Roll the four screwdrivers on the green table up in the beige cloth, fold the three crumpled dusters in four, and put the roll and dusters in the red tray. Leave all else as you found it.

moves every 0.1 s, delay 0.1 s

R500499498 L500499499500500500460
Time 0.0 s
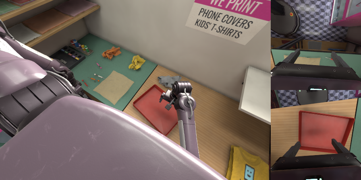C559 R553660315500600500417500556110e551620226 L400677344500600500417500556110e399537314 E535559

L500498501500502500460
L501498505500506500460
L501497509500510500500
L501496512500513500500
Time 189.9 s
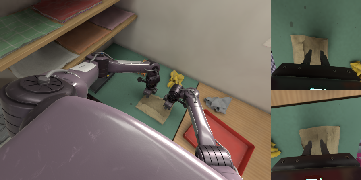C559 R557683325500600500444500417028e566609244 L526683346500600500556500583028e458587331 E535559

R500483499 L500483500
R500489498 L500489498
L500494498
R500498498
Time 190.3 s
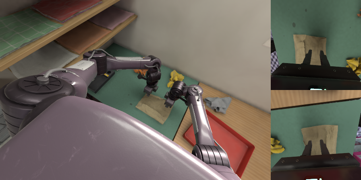C559 R557677325500600500443500418028e564609245 L526677347500600500556500583028e457585333 E535559

hold
hold
L500500498
R500504498e502504502 L500504498e503502502
R500512498e502512501 L500512498e503510502
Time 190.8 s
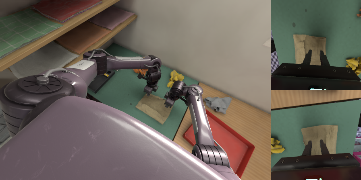C559 R557677325500600499443499418028e563609245 L526677347500600500556500583028e457585333 E535559

R501519499e502517501 L500519499e503519500
R501523499e504518502 L500523499e504522499
R500524499e504518502 L500524499e504522499
R500520498e502518501 L500520498e503520500
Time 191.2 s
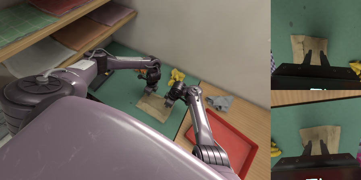C559 R557678325500600500444500417028e564609245 L526678347500600500556500583028e457584333 E535559

R500513498e500518502 L500513498e502518501
R500505498e499512502 L500505498e501511501
hold
hold
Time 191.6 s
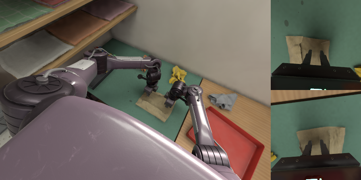C560 R557677325500600500443500418028e563609244 L526677346500600500556500583028e457584333 E535559

hold
hold
R502500499 L499503498
R503500500 L497506497
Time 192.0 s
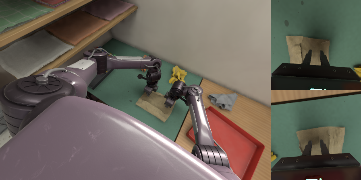C559 R557677325500600500443500418028e563609245 L526677347500600500556500583028e457584333 E535559

R504500503 L495510497
R506501505501500500500 L495513498
R508503508 L499514501
R509503510 L504511505500500501500
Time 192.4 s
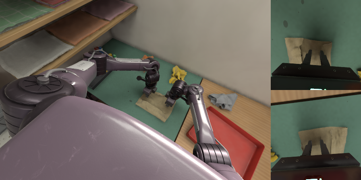C559 R559678327500600500443500418028e565608246 L524682346500600500556500583028e456586332 E535559

R509503510 L507507508499500501500
R508503510500500500500 L508502510
R507503509 L509499511
R506503508500500500500 L509499512499500501500
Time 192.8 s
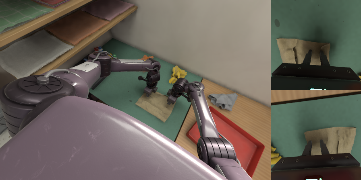C559 R562680332500600500444500417028e567604251 L526686350499600499556502583028e462587331 E535559

R506503507 L509499512
R506503506499500501500 L509498512
R505504504 L509499511
R504503504 L509499512
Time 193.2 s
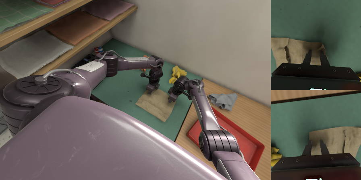C559 R565682336499600499444498417028e568598256 L530685356498600497556503583028e470585331 E535559

R503504503500500500500 L509498512
R503503502 L508498511
R501502500499499501500 L507499508
R501501498 L504499504
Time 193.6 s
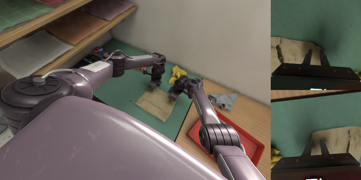C560 R567684339499600498444498417028e567594260 L534685362498600497556503583028e478584330 E535559

hold
L499498499
R499498497
hold
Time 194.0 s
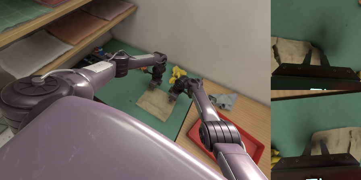C560 R567685339498600497444496417028e566593262 L536685363498600497556503583028e480583329 E535559

hold
hold
R500498497 L500499497
R500497496
L499498497
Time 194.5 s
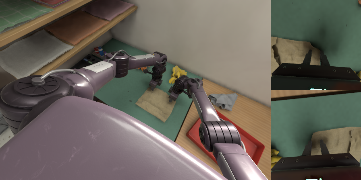C560 R567685339498600497444496417028e566593262 L536686363498600497556503583028e481583329 E535559

hold
hold
L499499498
R500498498 L500499498
R501498500 L501499499
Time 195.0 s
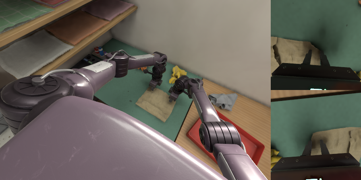C560 R567685338498600497444496417028e567593261 L536685363498600497556503583028e480583329 E535559

R502499501 L502498500
R502499502 L502498500
R502500503e495491508 L503499500
R503501502 L502500501
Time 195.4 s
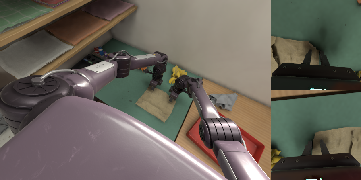C560 R568685341498600497444496417028e566591263 L537686364498600497556503583028e482583328 E535559

R502502499 L501501501
R500501498
R500501497e498502499 L500501498
Re499504498
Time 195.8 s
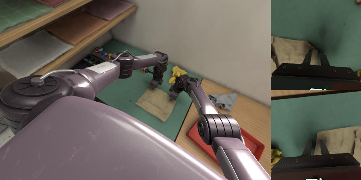C559 R569686342498600497444497417027e564588266 L538686365498600498556503583027e486583328 E535559

hold
hold
R500501497500501500497 L500501498500500500497
hold
R500501496500500500500
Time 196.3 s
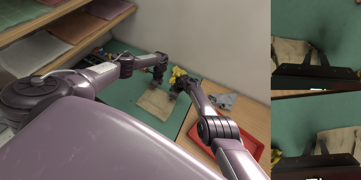C559 R569686343499600497444497417027e564589266 L538686366498600498556503583027e486583328 E535559

hold
L499501498500500500497
R500501496500500500497
L499501498500500500497
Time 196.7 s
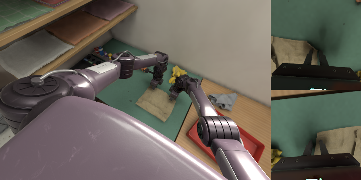C559 R569686342498600498444497417022e564590265 L538686366498600498556503583022e486583328 E535559

R500501496500500500497
L499501498500500500497
R500501497500501500497
L499501498500500500497
